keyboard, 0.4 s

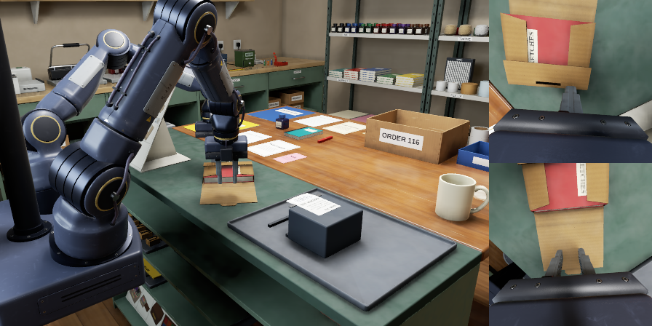R -55 429 1069, -1 99 15, 100 0 5, 30. L -106 442 1280, 1 99 -11, -100 0 -4, 0. Base. Camera 481, -1 34 94, 100 2 0

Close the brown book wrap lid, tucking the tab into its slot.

R> d4 f22 s70 k16 l1 x30
